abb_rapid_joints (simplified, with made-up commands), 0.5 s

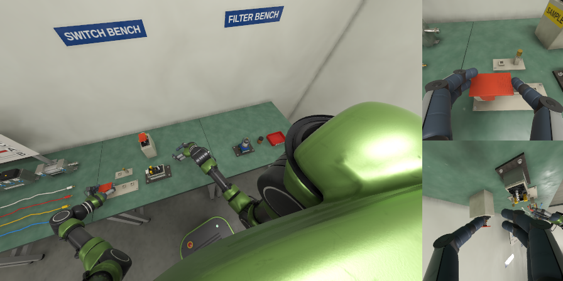R joints -10 -8 106 -12 -35 -101, 580 -75 980, 54 61 -58, -74 67 1, 30, tips 0 -24 145, 12 23 147, -12 23 147. L joints 33 13 69 59 -88 11, 625 370 904, 80 -16 -57, -28 -95 -11, 61, tips 0 40 145, 12 -33 146, -12 -43 147. Torso joints 737. Base. Camera 96 -35 1732, 50 -29 -82, -51 -86 0
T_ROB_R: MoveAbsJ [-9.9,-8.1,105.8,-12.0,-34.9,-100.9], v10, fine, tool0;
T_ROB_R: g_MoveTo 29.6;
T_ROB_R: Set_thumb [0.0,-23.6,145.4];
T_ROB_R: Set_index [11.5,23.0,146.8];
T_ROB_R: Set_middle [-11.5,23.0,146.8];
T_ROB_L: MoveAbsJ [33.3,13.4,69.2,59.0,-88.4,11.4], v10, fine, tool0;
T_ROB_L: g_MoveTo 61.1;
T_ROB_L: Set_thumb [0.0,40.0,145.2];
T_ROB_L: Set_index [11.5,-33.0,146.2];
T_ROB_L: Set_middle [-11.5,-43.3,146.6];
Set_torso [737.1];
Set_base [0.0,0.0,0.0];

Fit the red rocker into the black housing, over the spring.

T_ROB_R: g_MoveTo 30.1;
T_ROB_R: Set_thumb [0.0,-23.7,145.5];
T_ROB_R: Set_index [11.5,22.9,146.9];
T_ROB_R: Set_middle [-11.5,23.3,147.0];
T_ROB_L: MoveAbsJ [19.1,0.3,94.9,59.1,-81.7,28.4], v300, fine, tool0;
T_ROB_L: g_MoveTo 46.4;
T_ROB_L: Set_thumb [0.0,31.0,144.6];
T_ROB_L: Set_middle [-11.5,-28.3,145.5];
Set_base [-0.1,-0.2,0.0];
